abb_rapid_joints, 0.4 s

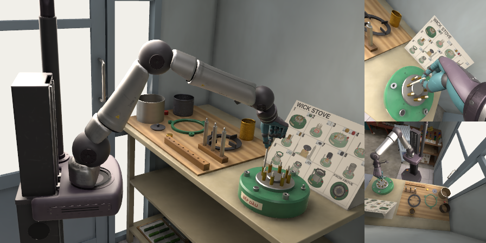R joints 10 32 5 77 35 44 -63, 668 28 211, 5 4 -100, 80 59 6, 0, tips 16 38 124, 16 55 125, 7 45 63, -10 43 56, -22 41 51. Torso joints 615. Base. Camera 64 -1126 776, 22 90 -37, 97 -22 6
MoveAbsJ [9.9,32.5,5.1,77.1,34.9,44.4,-62.6], vmax, fine, tool0;
g_MoveTo 0.0;
Set_thumb [15.6,38.3,123.5];
Set_index [16.2,54.5,125.3];
Set_middle [6.6,44.9,62.9];
Set_ring [-10.2,42.7,55.8];
Set_little [-21.8,41.4,51.2];
Set_torso [614.8];
Set_base [0.0,0.0,0.0];

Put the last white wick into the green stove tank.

MoveAbsJ [10.2,33.6,5.6,78.0,35.5,42.6,-63.9], vmax, fine, tool0;
Set_thumb [17.7,49.2,119.6];
Set_index [17.9,43.1,120.7];
Set_middle [6.6,44.8,62.7];
Set_ring [-10.6,42.2,56.2];
Set_little [-21.3,41.4,51.2];
